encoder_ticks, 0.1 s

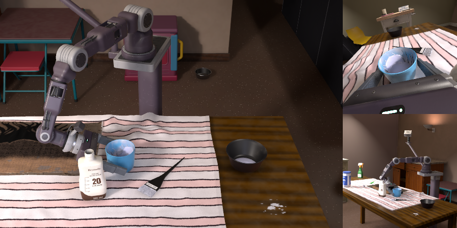R joints 18 88 2 59 47 84 27, 475 58 36, -27 86 -43, 95 30 0, 110. Camera 1531 483 943, -81 -21 -54, -25 97 1
2247,3051,2069,2721,2582,3008,2361,110

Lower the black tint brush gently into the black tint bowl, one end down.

2228,2971,2049,2814,2589,2960,2350,110
